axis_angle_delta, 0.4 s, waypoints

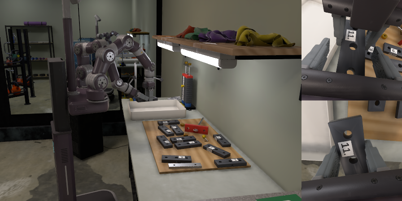R 457 -41 188, -1 1 -100, -1 -100 -1, 50. L 421 -38 200, 87 0 -50, 0 -100 -1, 84. Base. Camera -260 -1709 662, 39 88 -26, 92 -40 0

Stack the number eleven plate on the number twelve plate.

right position: 0.0 0.0 0.3; rotation: -0.63 -0.36 -0.69 0.1; gripper: 4.0
left position: 0.2 -0.3 -0.3; rotation: -0.64 -0.36 0.67 0.4; gripper: 4.7
base: 0.0 0.0 0.0
